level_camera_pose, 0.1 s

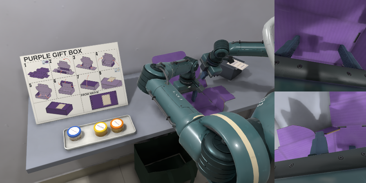R 323 649 936, -13 92 36, 32 38 -87, 0. L 213 714 820, -1 100 1, -94 0 -34, 99. Base. Camera 1569, -1 62 78, 100 1 0
R581662484487592536532538413000 L553679455499600501406500466099 B500500500

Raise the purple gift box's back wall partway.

R583664478486593535532537413000 L553683455497600500406497466100
